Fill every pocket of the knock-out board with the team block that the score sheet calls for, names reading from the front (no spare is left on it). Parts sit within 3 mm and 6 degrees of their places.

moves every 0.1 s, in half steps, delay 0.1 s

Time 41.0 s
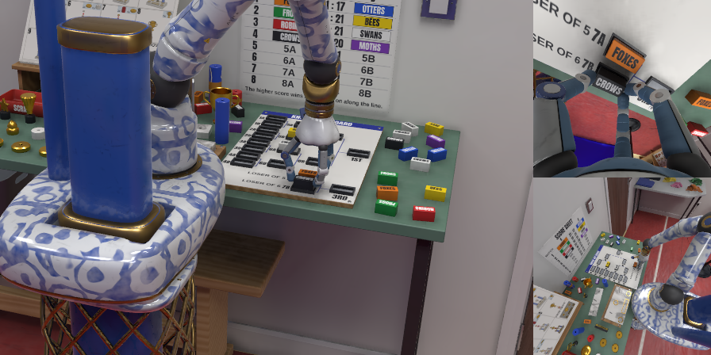C525 R534681634500600501596500474031t500451647i508507646m492507646e507554590

R500506500
hold
R500502500
hold
Rt500490500i503502500m497502500
hold
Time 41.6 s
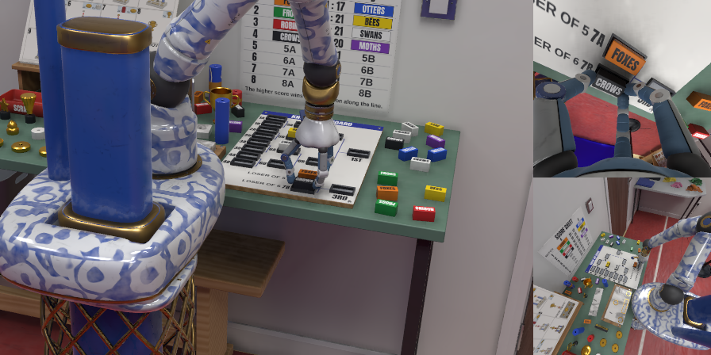C525 R534682634500600501596500474031t500451647i508507646m492507646e507555591

Rt500490500
Rt500491499i503501500m497502500
Rt500496500m498500501
Rt500499500i502499501
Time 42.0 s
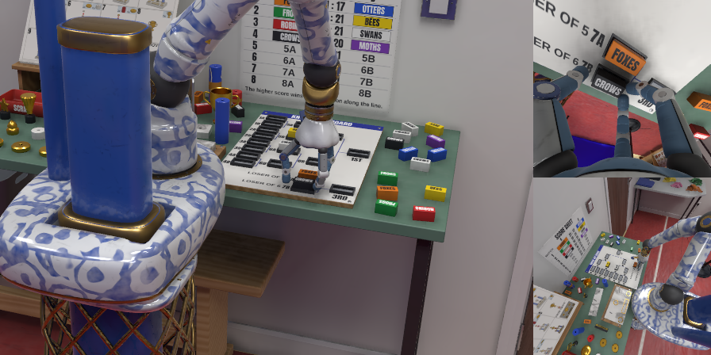C525 R534682634500600501596500474046t500438647i512509646m488509646e507555591

Rt500502500m499499501
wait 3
R504490498
R508480499
R522470500
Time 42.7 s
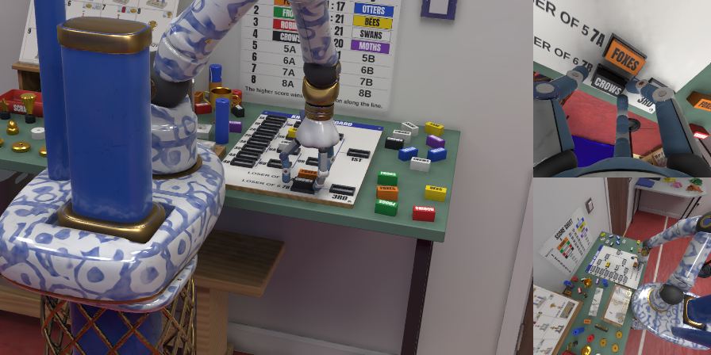C525 R535680634500600501596500474045t500440647i513508647m487508647e506554590

R544464501500502500500
R576474501
R602490501
R620500502500502500500
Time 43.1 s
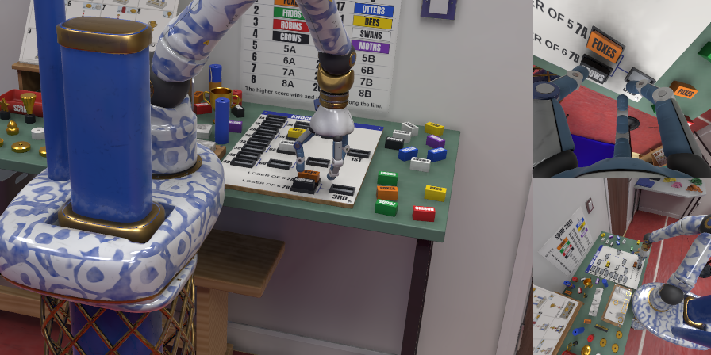C525 R547674634500600501596500473045t500440647i513508647m487508647e510558586

R629500503
R631500502499502498500
R632502504499502498500e564578508
R631502502499502498500e563586515
